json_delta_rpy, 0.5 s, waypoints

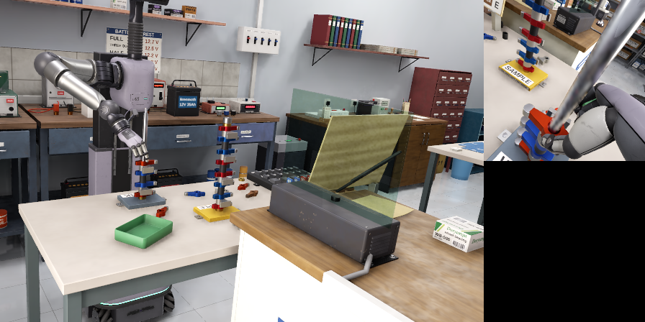R 533 -162 167, -3 43 -90, 100 7 0, 20, tips 13 16 104, 13 58 105, 6 37 52, -8 36 47. Base. Camera 1908 -793 586, -76 59 -26, 59 80 10

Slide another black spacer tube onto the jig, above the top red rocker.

{"arm": {"position": {"x": -22.5, "y": -52.7, "z": 68.5}, "rotation": {"roll": 0.0, "pitch": -0.1, "yaw": -1.3}, "grip": 0.42, "thumb": {"thumb_x": 0.0, "thumb_y": -9.0, "thumb_z": 0.0}, "index": {"index_x": -1.2, "index_y": 12.6, "index_z": 0.1}, "middle": {"middle_x": -1.0, "middle_y": -0.3, "middle_z": 9.1}, "ring": {"ring_x": 0.1, "ring_y": -1.9, "ring_z": 7.7}}, "base": {"forward": 0.1, "left": -0.1, "turn_left": 0.0}}
